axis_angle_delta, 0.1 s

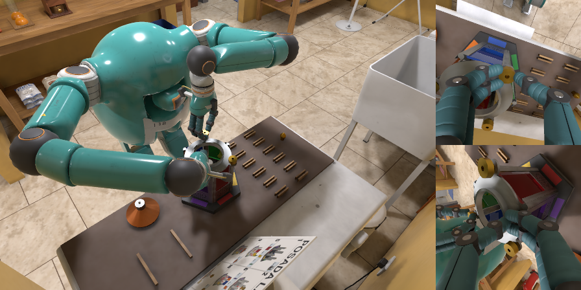R 471 -89 180, -43 52 -73, 48 -56 -68, 0, tips 0 -5 144, 12 3 146, -12 4 145. L 367 -5 187, 0 0 -100, -25 97 0, 14, tips 0 16 145, 12 -16 146, -12 -14 146. Base. Camera 847 -362 777, -51 44 -74, 65 76 0

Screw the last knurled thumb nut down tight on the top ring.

right position: -0.1 0.0 -0.5; rotation: -0.99 -0.01 0.13 0.4; thumb: 0.0 0.4 -0.1; index: 0.0 -0.2 -0.1; middle: 0.0 -0.2 -0.1
left position: 0.0 -0.1 0.1; rotation: -0.75 -0.06 0.65 0.2; gripper: 0.0; thumb: 0.0 -0.6 -0.3; index: 0.0 0.4 -0.1; middle: 0.0 0.4 -0.2
base: 0.0 0.0 0.0
